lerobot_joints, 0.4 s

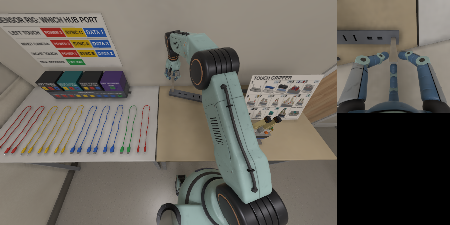R joints -16 51 54 -4 66 -27, 659 180 171, 10 -2 -99, 71 70 6, 26, tips 0 -22 147, 18 10 147, -18 10 146. Torso joints 318. Base. Head 0 58. Camera 37 210 705, 53 0 -85, 0 -100 0
{"j1.pos": -16.4, "j2.pos": 50.9, "j3.pos": 54.1, "j4.pos": -4.5, "j5.pos": 65.8, "j6.pos": -26.6, "grip.pos": 19, "thumb_x.pos": 0.0, "thumb_y.pos": -21.6, "thumb_z.pos": 146.6, "index_x.pos": 18.3, "index_y.pos": 10.3, "index_z.pos": 147.0, "middle_x.pos": -18.1, "middle_y.pos": 10.3, "middle_z.pos": 146.4, "t1.pos": 317.8, "forward.pos": 0.0, "left.pos": 0.0, "turn_left.pos": 0.0, "pan.pos": -0.1, "tilt.pos": 58.0}

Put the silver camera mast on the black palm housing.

{"j1.pos": -16.3, "j2.pos": 51.6, "j3.pos": 54.9, "j4.pos": -4.5, "j5.pos": 64.2, "j6.pos": -26.5, "grip.pos": 18, "thumb_x.pos": 0.0, "thumb_y.pos": -21.7, "thumb_z.pos": 146.7, "index_x.pos": 17.7, "index_y.pos": 11.0, "index_z.pos": 146.1, "middle_x.pos": -18.2, "middle_y.pos": 10.3, "middle_z.pos": 146.4, "t1.pos": 317.8, "forward.pos": 0.0, "left.pos": -0.1, "turn_left.pos": 0.0, "pan.pos": -0.1, "tilt.pos": 58.0}
